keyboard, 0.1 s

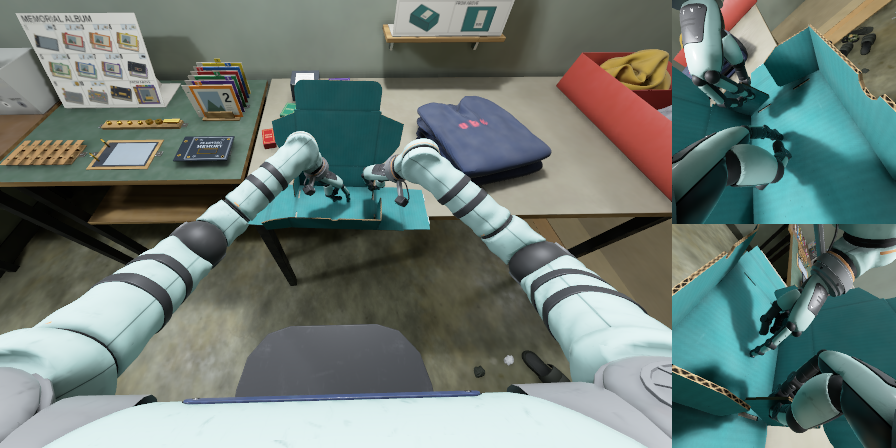R 109 505 435, 12 96 24, -88 -1 48, 0, tips 10 32 104, 18 40 105, 3 45 105. L -19 541 414, -20 98 -9, -91 -22 -34, 0, tips 27 -65 79, 27 -98 99, 4 -34 54. Base. Head -1 52. Camera 1360, 0 85 52, 100 0 0

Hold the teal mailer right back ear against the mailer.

R> a3 f6 thumb -1 -1 1 L> index 0 1 0
